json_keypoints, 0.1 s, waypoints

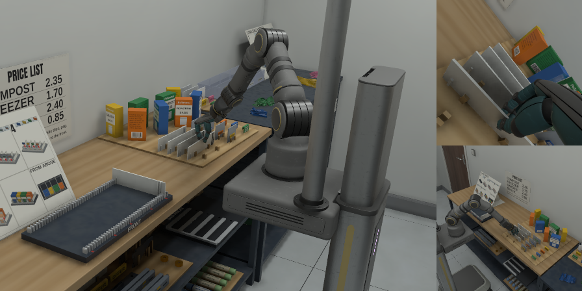R 482 -283 56, 0 -7 -100, 100 -3 0, 0, tips 11 32 105, 18 43 105, 2 43 104. Base. Camera -358 1363 757, 40 -84 -36, -89 -45 6
{"arm": {"points": [482.0, -274.4, 175.2, 472.2, -283.0, 55.5, 492.2, -283.7, 55.6], "thumb": [11.2, 31.6, 104.7], "index": [18.1, 43.3, 104.7], "middle": [2.1, 43.3, 103.9]}, "base": [0.0, 0.0, 0.000]}

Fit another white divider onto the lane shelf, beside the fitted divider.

{"arm": {"points": [482.0, -275.1, 200.0, 471.2, -283.7, 80.3, 491.6, -284.5, 80.3], "thumb": [13.7, 42.8, 100.9], "index": [17.2, 36.9, 101.5], "middle": [3.7, 37.6, 101.1]}, "base": [0.8, 0.4, 0.000]}
